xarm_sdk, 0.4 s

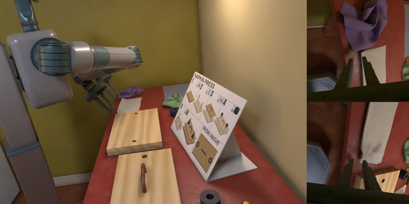R 361 139 44, 44 -25 -86, 74 -44 50, 26. L 486 346 43, 44 -25 -86, 74 -43 51, 27. Base. Camera -78 -1125 565, 47 81 -36, 83 -54 -14
right.set_servo_cartesian([361.1, 138.9, 44.3, 149.7, -0.4, 59.5])
right.set_gripper_position(174)
left.set_servo_cartesian([486.0, 346.2, 43.2, 149.3, -0.1, 59.9])
left.set_gripper_position(178)
base.move(0.0, 0.0, 0.0)

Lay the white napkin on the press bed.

right.set_servo_cartesian([363.3, 137.5, 80.2, 160.8, -0.2, 59.4])
right.set_gripper_position(207)
left.set_servo_cartesian([485.8, 342.5, 83.7, 160.7, 0.0, 59.4])
left.set_gripper_position(205)
